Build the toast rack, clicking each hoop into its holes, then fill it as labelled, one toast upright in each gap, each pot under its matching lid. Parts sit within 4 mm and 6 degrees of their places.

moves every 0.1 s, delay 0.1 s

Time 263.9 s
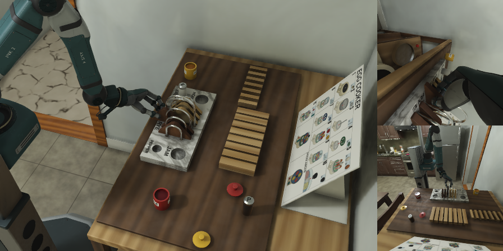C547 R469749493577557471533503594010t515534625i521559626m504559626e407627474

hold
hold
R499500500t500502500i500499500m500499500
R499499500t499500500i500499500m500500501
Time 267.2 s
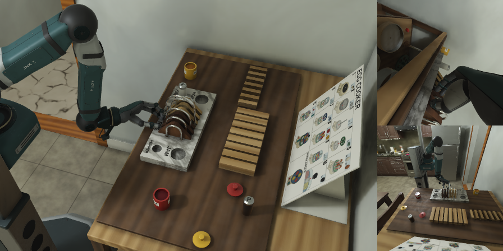C547 R469753487591531473534483593021t515529625i521564626m504565625e423649477

hold
hold
R498499501
R495497502501499500500
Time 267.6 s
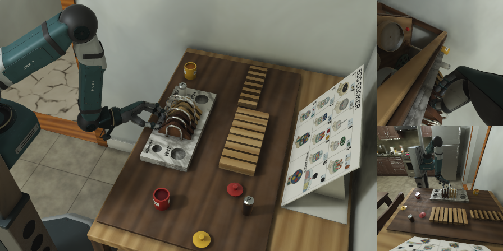C547 R469753487591531472534483593021t515529625i521564626m504565625e423649477

R492493506502498500500
R491489511503497501500t500495500i500505500m501504500
R496486521504496502500t500483500i500517500m501515500
R503486530505495503500t500480499i500520499m500515500
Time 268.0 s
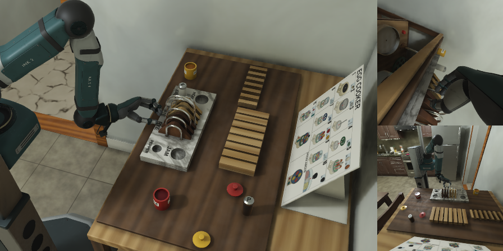C547 R467749491591533476531481593025t515527625i521567626m504567625e421647479

R512488539507494504500t500484499i500515499m500516499
R518490545509495507500m500509500
R522491548511496514500t500497500
R523492550512499521500
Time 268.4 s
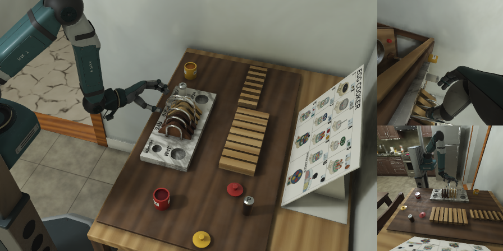C547 R472745508590543487526473593061t515509624i521585625m504585625e414640483

R524494550514502528500
R525495551514505532500
R525496551513508534500
R525497551512511534500
